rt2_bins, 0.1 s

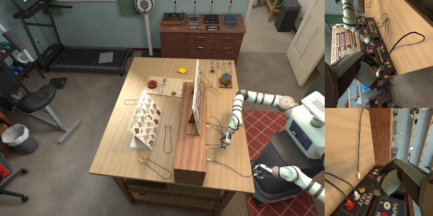R 631 -113 141, 60 -15 -78, 23 97 0, 9, tips 15 24 90, 14 55 92, 6 36 62. L 542 172 216, 69 11 -72, -15 99 0, 2, tips 15 -28 91, 15 -48 92, 5 -38 53. Base. Camera 1121 519 1413, -9 -65 -76, -98 21 -6

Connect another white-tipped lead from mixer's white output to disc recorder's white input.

0 142 133 120 129 131 121 225 128 128 128 128 128 128 128 128 128 128 128 128 128 128 128 253 128 128 128 128 128 128 128 128 128 128 128 128
